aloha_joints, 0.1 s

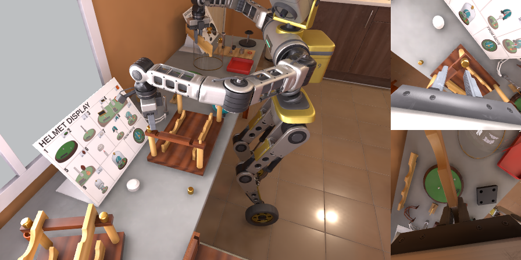R joints 100 69 -86 106 -83 100 104, 410 -333 250, 1 1 -100, -91 -41 -1, 12. L joints 95 43 -89 62 -88 97 -145, 554 329 218, -2 -1 -100, 26 -97 0, 38. Torso joints 406. Base. Camera 374 987 785, 3 -74 -67, -100 -4 0
[1.651, 0.745, -1.547, 1.088, -1.540, 1.686, -2.532, 0.35, 1.737, 1.201, -1.509, 1.853, -1.452, 1.753, 1.809, 0.11, 0.406, 0.000, 0.000, 0.000]

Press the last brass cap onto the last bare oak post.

[1.639, 0.869, -1.543, 1.171, -1.507, 1.729, -2.506, 0.45, 1.739, 1.201, -1.508, 1.854, -1.451, 1.755, 1.811, 0.00, 0.406, 0.000, 0.000, 0.000]
